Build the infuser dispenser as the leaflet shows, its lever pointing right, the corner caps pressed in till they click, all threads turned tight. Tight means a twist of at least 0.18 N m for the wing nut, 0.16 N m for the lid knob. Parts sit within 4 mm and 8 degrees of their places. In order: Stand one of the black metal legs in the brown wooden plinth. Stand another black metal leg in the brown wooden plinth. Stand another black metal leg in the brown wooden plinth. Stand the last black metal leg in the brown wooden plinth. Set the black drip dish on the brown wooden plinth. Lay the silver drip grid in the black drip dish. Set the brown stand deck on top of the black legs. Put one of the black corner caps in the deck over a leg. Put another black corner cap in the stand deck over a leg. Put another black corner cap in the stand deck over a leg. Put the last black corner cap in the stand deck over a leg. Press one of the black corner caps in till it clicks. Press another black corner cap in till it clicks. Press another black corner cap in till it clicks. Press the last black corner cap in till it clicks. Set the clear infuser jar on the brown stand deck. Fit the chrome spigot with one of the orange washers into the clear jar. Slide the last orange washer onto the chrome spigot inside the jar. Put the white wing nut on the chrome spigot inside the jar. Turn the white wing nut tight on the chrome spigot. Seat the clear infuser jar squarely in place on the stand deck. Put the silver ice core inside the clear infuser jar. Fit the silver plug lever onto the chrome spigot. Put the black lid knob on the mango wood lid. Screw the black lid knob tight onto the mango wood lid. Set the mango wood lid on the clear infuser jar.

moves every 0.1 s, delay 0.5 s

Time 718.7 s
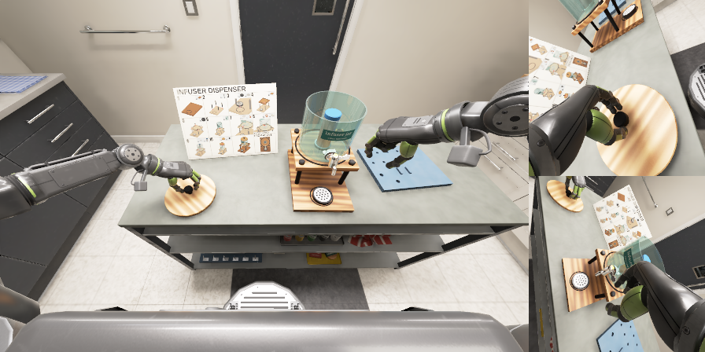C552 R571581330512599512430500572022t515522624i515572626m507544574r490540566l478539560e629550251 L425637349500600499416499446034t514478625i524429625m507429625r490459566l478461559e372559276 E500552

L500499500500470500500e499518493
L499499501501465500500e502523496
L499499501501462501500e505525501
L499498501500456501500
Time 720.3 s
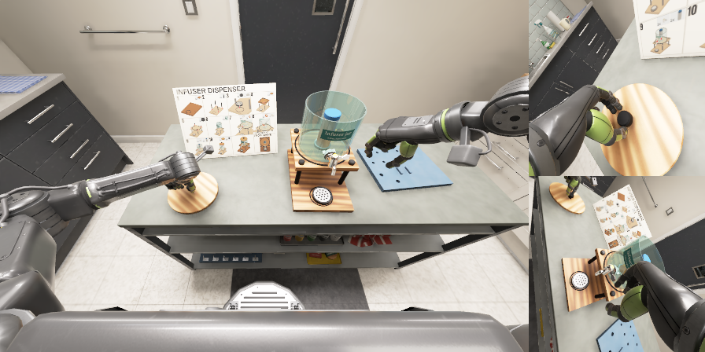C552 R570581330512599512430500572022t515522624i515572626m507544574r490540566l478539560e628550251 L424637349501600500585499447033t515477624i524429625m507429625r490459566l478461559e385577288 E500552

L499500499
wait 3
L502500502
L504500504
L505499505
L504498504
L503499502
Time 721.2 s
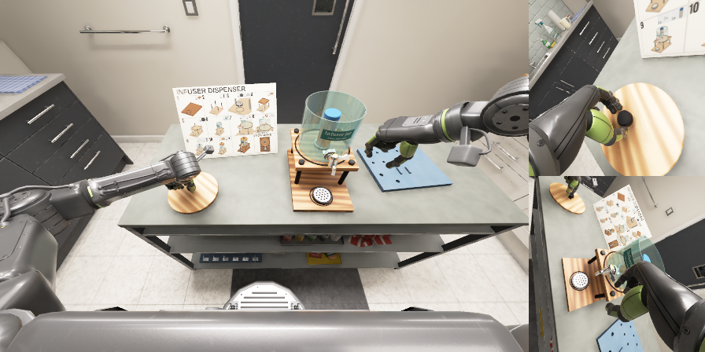C552 R570581330512599512430500572022t515522624i515572626m507544574r490540566l478539560e628550251 L424637349501600499584499446033t515477624i524429625m507429625r490459566l478461559e385577288 E500552

L501499500
Lt500499500
Lt499500500
hold
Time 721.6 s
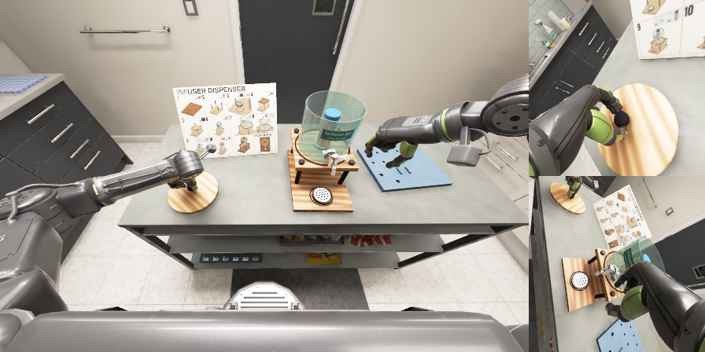C552 R570581330512599512430500572022t515522624i515572626m507544574r490540566l478539560e628550251 L426637351501600499584499446033t516477624i524429625m507429625r490459566l478461559e387577290 E500552

Lt499501500
Lt500496500i500505500m500505500
hold
Li500505500m500505500
Lt500501500i500505500m500506500
Li500505500m500501500
Lt500495499i499502500m500502499
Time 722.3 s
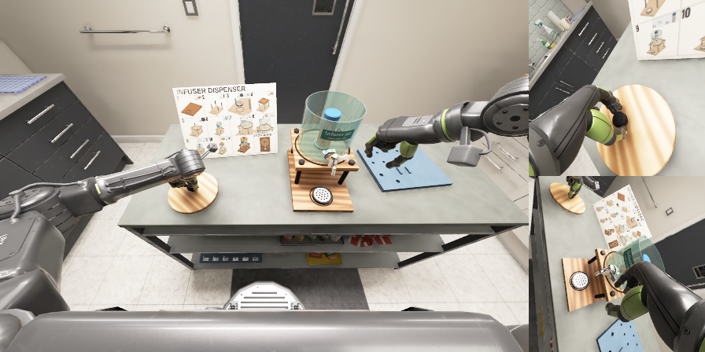C552 R570581330512599512430500572022t515522624i515572626m507544574r490540566l478539560e629550251 L426637351501600499584499446033t515477624i524429625m507429625r490459566l478461559e387577290 E500552

Lt501485497i499504499m499505498r500500498l501500499
Lt502478494i499507497m499509496r500500497l501500497
L500500499500512500500t501483496i499506498m500507497
L500500499500534500500i499508498m500508497r500500497
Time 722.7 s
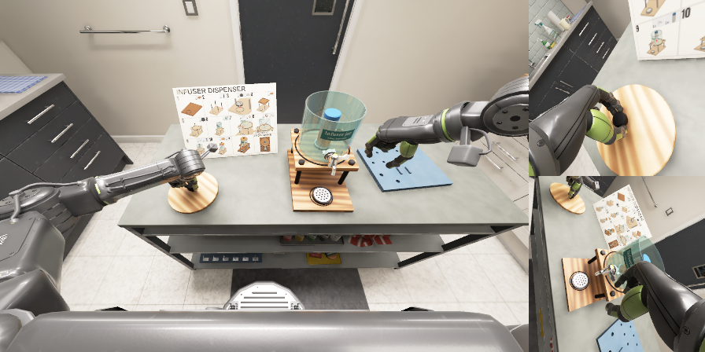C552 R570581330512599512430500572022t515522624i515572626m507544574r490540566l478539560e629550251 L426637351500600499584499447027t515477625i524435626m507434626r490459566l478461559e387577290 E500552

L500500499500550499500t501484496r500500497l500500498e470482472
L501500499500555499500t501482495i499509497m500509497l500500498
L501500499501553499500t501480494i498509497m500510496r500500497l500499498
L502500499500550499500t501478493i498510496m500511496l501499498e481480478
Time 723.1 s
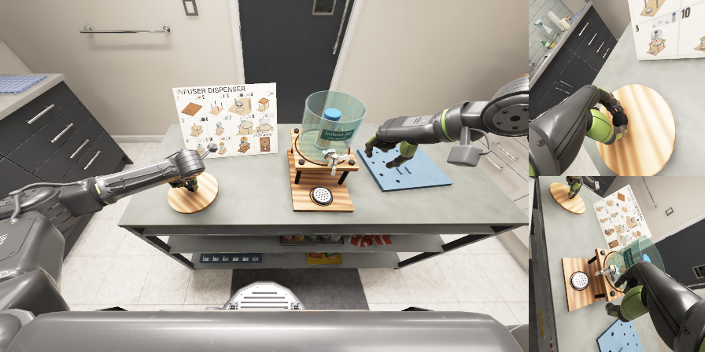C552 R570581330512599512430500572022t515522624i515572626m507544574r490540566l478539560e628550251 L426637351500600499577499436024t515474624i524435625m506434625r490460563l479461557e386577289 E500552

L502500498500546499500i498510497r500499497l500499498
L502500498500539499500l500499498
L501500498500533499500
L501500499500530499500r499499498l500499498e499489502
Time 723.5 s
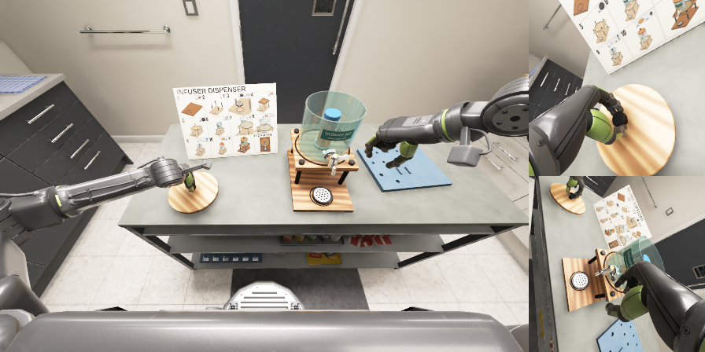C552 R571581330512599512430500572022t515522624i515572626m507544574r490540566l478539560e629550251 L427638351500600499518499402024t515474624i524436625m506435625r490460560l479460554e375570277 E500552

L501500499500529499500
L501500499500529499500
L501500499501529500500
L501500499501530500500e506503510
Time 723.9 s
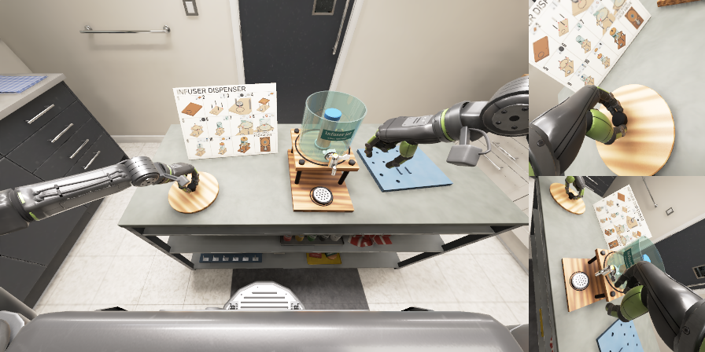C552 R571581330512599512430500572022t515522624i515572626m507544574r490540566l478539560e629550251 L427637351500600499460499408023t515473624i524436625m506434625r490459558l478459552e371563273 E500552

L501500499500534500500
L501500499500541500500
L501500498500546499500
L501500498499551499500
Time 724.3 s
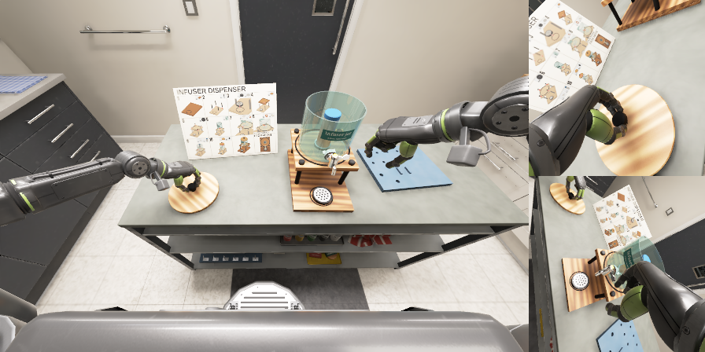C552 R571581330512599512430500572022t515522624i515572626m507544574r490540566l478539560e629550251 L427637351500600500426500432023t515474624i524436625m506435625r490458556l478458551e372562276 E500552

L501500498499555500500e536509539
L500500497500557500500
L500499497500557500500e543501538
L500499497499557500500
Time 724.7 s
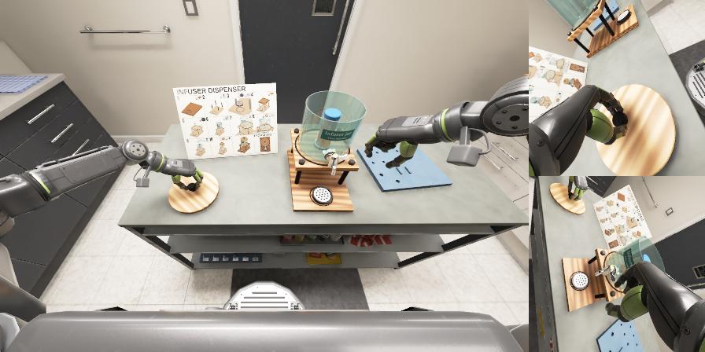C552 R571581330512599512430500572022t515522624i515572626m507544574r490540566l478539560e629550251 L427637351500600500402500482023t516474624i524436625m506435625r490458556l478458551e378566283 E500552

L499499497499554501500
L499499497499544501500
L499499498499531501500
L499499498499517501500
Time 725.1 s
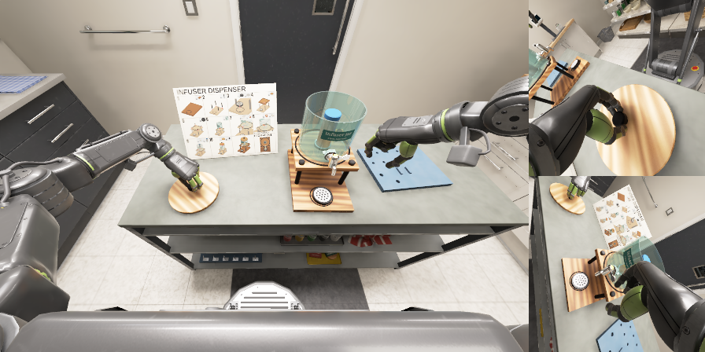C552 R571581330512599512430500572022t515522624i515572626m507544574r490540566l478539560e629550251 L427638350501600501419500559023t516474624i524436625m506435625r490458556l478458551e393568298 E500552

hold
hold
hold
hold
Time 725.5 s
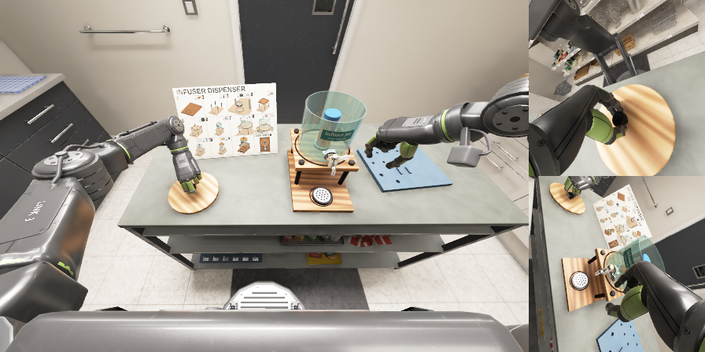C552 R570581329512599512430500572022t515522624i515572626m507544574r490540566l478539560e628550250 L427638350501600500473500596023t516473624i524435625m506435625r490458556l478458551e405568306 E500552

L499499497
Le500496500
L498499497
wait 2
Lt500479494r500499500
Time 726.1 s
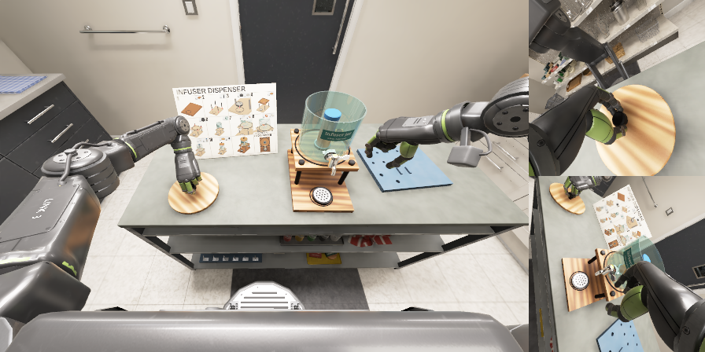C552 R570581330512599512430500572022t515522624i515572626m507544574r490540566l478539560e628550250 L427638350500600500475500597023t516473624i524435625m506435625r490458556l478458551e406568307 E500552

Lt500490498i499505499m500505499
Lt500501500i500499500m500499500r500501500
Lt500502500i500498500m500498500r500501500
Lt500504500i500496500m500496500
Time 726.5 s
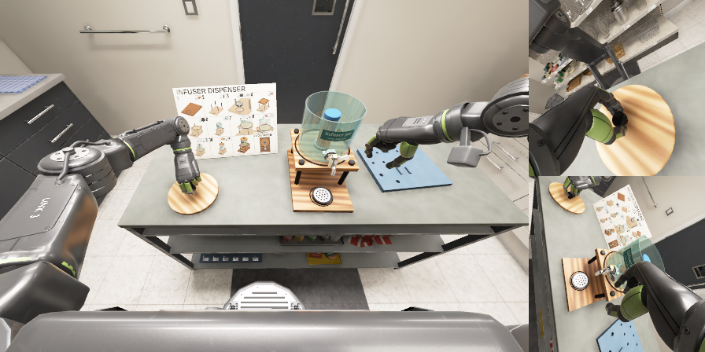C552 R570581330512599512430500572022t515522624i515572626m507544574r490540566l478539560e628550250 L427638349500600500475500597024t515474624i524435625m506434626r490458556l478458551e406567307 E500552

L500499499
L500499499
Lt501500500i500498500m500498500r500501502l500501503
Lt500499500r500501506
L500499499500486500500r500501505l501502506
L501499499500464500500i500499500l500501503
L500499499501449500500r500499504
